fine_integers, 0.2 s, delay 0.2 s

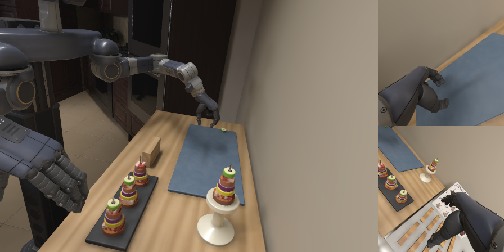R 442 -433 273, -1 1 -100, 88 48 0, 96, tips 15 -12 123, 21 106 124, 4 106 125, -13 107 122, -28 104 102. L 544 289 142, 0 0 -100, -98 -17 0, 40, tips 15 -19 125, 24 -74 126, 7 -74 126, -10 -40 66, -21 -39 59. Base. Camera 717 -625 542, -24 88 -42, 94 32 12
44248,-43271,27311,-15993,-26953,-38,9600,1495,-1203,12306,2111,10564,12424,395,10632,12533,-1254,10667,12163,-2814,10436,10223,54355,28922,14216,24038,-20152,24,3971,1469,-1918,12475,2362,-7389,12570,692,-7389,12576,-972,-4047,6646,-2097,-3943,5928,0,0,0

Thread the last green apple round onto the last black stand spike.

44246,-43269,27312,-15994,-26956,-30,9600,1492,-1200,12307,2112,10562,12425,393,10631,12533,-1256,10666,12164,-2815,10434,10224,56825,38804,12255,24074,-20166,38,3948,1485,-1925,12474,2356,-7331,12566,689,-7396,12572,-976,-4051,6597,-2073,-3945,5940,-8,-6,0
